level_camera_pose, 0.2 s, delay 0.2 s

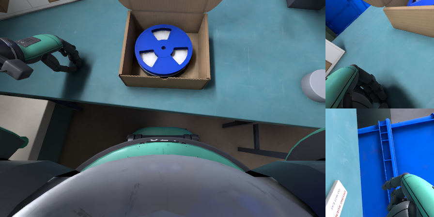R 421 280 583, 39 71 59, -62 -27 74, 72, tips 15 -12 123, 15 105 124, 6 44 74, -10 40 66, -21 39 59. L -284 353 225, 6 100 2, -34 4 -94, 7, tips 16 -38 121, 20 -59 123, 4 -62 123, -13 -68 121, -27 -70 109. Base. Head 0 63. Camera 365, 0 97 23, 100 0 0
R605570396539571559438473574072t500500500i500500500m500500500r500500500l500500500 L429588306506600502466504406007t500500500i500500500m500500500r500500500l500500500 B500500500 E500500

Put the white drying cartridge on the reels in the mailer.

R603571396542575551439482577072i500501500r501500500 L429592306506600501466503406024t500510503i500492503m500496502r500501501
